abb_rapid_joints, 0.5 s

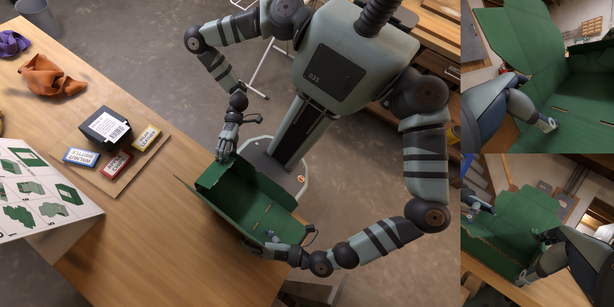R joints 59 51 46 128 -74 26 -125, 410 -102 76, 51 49 -71, 78 9 62, 81, tips 12 -10 103, 18 88 105, 3 90 106, -10 90 102. L joints 61 47 85 71 2 -37 -77, 539 133 29, -15 -72 -67, -80 49 -35, 79, tips 13 6 102, 17 -82 106, 3 -89 105, -11 -90 102. Torso joints 766. Base. Camera 726 71 805, -40 -22 -89, -65 75 11
T_ROB_R: MoveAbsJ [58.7,51.0,46.0,127.9,-73.8,25.9,-124.8], vmax, fine, tool0;
T_ROB_R: g_MoveTo 80.6;
T_ROB_R: Set_thumb [12.3,-10.3,103.0];
T_ROB_R: Set_index [18.2,88.1,104.6];
T_ROB_R: Set_middle [3.3,89.7,105.5];
T_ROB_R: Set_ring [-10.4,90.1,101.7];
T_ROB_L: MoveAbsJ [60.5,47.0,85.0,71.5,1.5,-36.9,-76.6], vmax, fine, tool0;
T_ROB_L: g_MoveTo 78.6;
T_ROB_L: Set_thumb [12.9,5.8,102.4];
T_ROB_L: Set_index [17.0,-81.6,105.8];
T_ROB_L: Set_middle [3.1,-89.3,105.0];
T_ROB_L: Set_ring [-10.9,-89.9,102.4];
Set_torso [765.8];
Set_base [0.0,0.0,0.0];

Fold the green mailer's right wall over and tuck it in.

T_ROB_R: MoveAbsJ [51.3,49.6,50.6,127.3,-78.0,21.9,-131.4], vmax, fine, tool0;
T_ROB_R: g_MoveTo 73.8;
T_ROB_R: Set_thumb [12.3,1.8,105.1];
T_ROB_R: Set_index [18.0,89.7,104.6];
T_ROB_R: Set_middle [3.3,81.8,105.5];
T_ROB_R: Set_ring [-10.4,81.7,101.7];
T_ROB_L: MoveAbsJ [59.8,46.5,85.0,70.8,0.9,-37.2,-77.0], vmax, fine, tool0;
T_ROB_L: g_MoveTo 78.1;
T_ROB_L: Set_thumb [10.9,5.8,102.4];
T_ROB_L: Set_index [17.8,-79.6,105.8];
T_ROB_L: Set_middle [3.1,-89.4,105.0];
T_ROB_L: Set_ring [-10.8,-89.7,102.5];
Set_base [-0.2,0.2,0.0];
